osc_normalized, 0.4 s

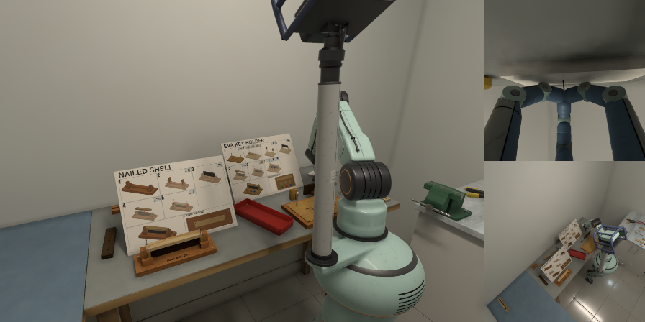R 533 -388 27, 31 -70 -65, 91 1 42, 0, tips 0 -7 133, 6 4 133, -7 4 133. Base. Camera -523 680 634, 84 -41 -35, -44 -90 0

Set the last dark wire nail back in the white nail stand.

[-0.009, 0.016, 0.000, 0.000, 0.000, 0.000, 1.00, 0.000, 0.000, 0.000, 0.000, 0.000, 0.000, 0.000, 0.000, 0.000, 0.000, 0.000, 0.000]
